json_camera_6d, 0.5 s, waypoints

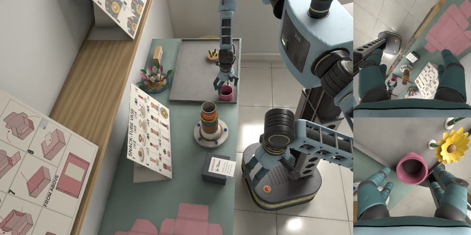R 265 -170 1629, 13 57 81, 86 -47 19, 84, tips 18 -50 131, 19 51 131, -19 51 131, -19 -51 131. L 262 146 858, 14 56 81, -88 45 -16, 112, tips 19 66 131, 19 -66 131, -19 -66 131, -19 66 131. Base. Camera 1362, -14 -56 -81
{"right": {"position": [0.265, -0.170, 1.629], "rotation": [-0.487, -0.677, 0.551, 0.864, -0.467, 0.190], "gripper": 0.084, "thumb": [0.018, -0.050, 0.131], "index": [0.019, 0.051, 0.131], "middle": [-0.019, 0.051, 0.131], "ring": [-0.019, -0.051, 0.131]}, "left": {"position": [0.262, 0.146, 0.858], "rotation": [0.455, 0.694, -0.558, -0.879, 0.449, -0.160], "gripper": 0.112, "thumb": [0.019, 0.066, 0.131], "index": [0.019, -0.066, 0.131], "middle": [-0.019, -0.066, 0.131], "ring": [-0.019, 0.066, 0.131]}, "base": [0.000, 0.000, 0.000]}

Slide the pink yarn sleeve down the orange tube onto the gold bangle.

{"right": {"position": [0.271, -0.146, 1.660], "rotation": [-0.487, -0.678, 0.550, 0.862, -0.473, 0.180], "gripper": 0.084, "thumb": [0.018, -0.051, 0.131], "index": [0.019, 0.050, 0.131], "middle": [-0.019, 0.051, 0.131], "ring": [-0.019, -0.051, 0.131]}, "left": {"position": [0.262, 0.146, 0.858], "rotation": [0.455, 0.693, -0.558, -0.879, 0.449, -0.160], "gripper": 0.112, "thumb": [0.019, 0.066, 0.131], "index": [0.019, -0.066, 0.131], "middle": [-0.019, -0.066, 0.131], "ring": [-0.019, 0.066, 0.131]}, "base": [0.000, 0.000, 0.000]}
